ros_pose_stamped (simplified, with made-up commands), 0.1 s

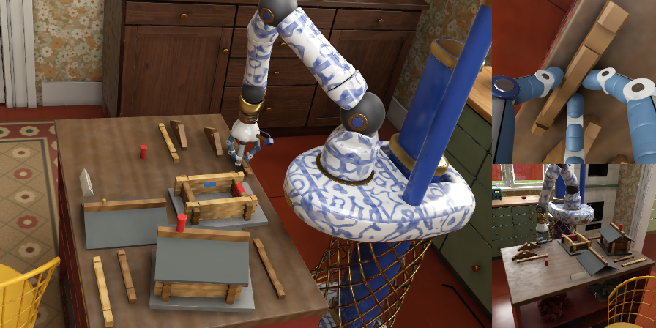R 223 -313 17, 0 0 -100, 100 4 0, 20, tips 0 -20 147, 13 10 145, -15 10 145. Base. Camera 878 1086 1077, -36 -74 -57, -93 32 17
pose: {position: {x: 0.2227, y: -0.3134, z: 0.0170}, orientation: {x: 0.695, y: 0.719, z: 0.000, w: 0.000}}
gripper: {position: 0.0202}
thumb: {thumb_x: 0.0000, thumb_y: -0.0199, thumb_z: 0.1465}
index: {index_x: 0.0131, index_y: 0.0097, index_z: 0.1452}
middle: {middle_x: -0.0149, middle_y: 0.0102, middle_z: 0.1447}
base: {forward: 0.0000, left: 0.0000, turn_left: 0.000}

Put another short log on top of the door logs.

pose: {position: {x: 0.2227, y: -0.3135, z: 0.0177}, orientation: {x: 0.695, y: 0.719, z: 0.000, w: 0.000}}
gripper: {position: 0.0044}
thumb: {thumb_x: 0.0000, thumb_y: -0.0122, thumb_z: 0.1436}
index: {index_x: 0.0080, index_y: 0.0047, index_z: 0.1430}
middle: {middle_x: -0.0112, middle_y: 0.0061, middle_z: 0.1426}
base: {forward: -0.0001, left: 0.0000, turn_left: 0.000}
